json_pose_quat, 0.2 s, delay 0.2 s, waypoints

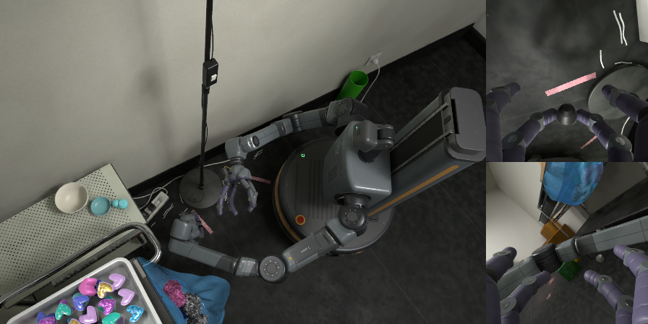R 497 215 515, -15 99 -1, 71 10 -70, 150, tips 22 -87 176, 22 82 176, -22 37 176, -22 -37 176. L 676 224 128, -17 -27 -95, 45 -88 17, 126, tips 22 63 176, 22 -82 176, -22 -24 176, -22 24 177. Camera 600 606 1992, -6 -37 -93, -99 -10 11
{"right": {"position": [0.497, 0.215, 0.515], "rotation": [0.665, -0.633, -0.325, -0.226], "gripper": 0.150, "thumb": [0.022, -0.087, 0.176], "index": [0.022, 0.082, 0.176], "middle": [-0.022, 0.037, 0.176], "ring": [-0.022, -0.037, 0.176]}, "left": {"position": [0.676, 0.224, 0.128], "rotation": [0.114, 0.962, 0.221, -0.112], "gripper": 0.126, "thumb": [0.022, 0.063, 0.176], "index": [0.022, -0.082, 0.176], "middle": [-0.022, -0.024, 0.176], "ring": [-0.022, 0.024, 0.177]}}

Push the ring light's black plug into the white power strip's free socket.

{"right": {"position": [0.513, 0.232, 0.604], "rotation": [0.651, -0.583, -0.358, -0.330], "middle": [-0.022, 0.037, 0.177]}, "left": {"position": [0.711, 0.234, 0.130], "rotation": [0.136, 0.980, 0.148, 0.015], "index": [0.022, -0.081, 0.176], "middle": [-0.022, -0.009, 0.172], "ring": [-0.022, 0.009, 0.172]}}
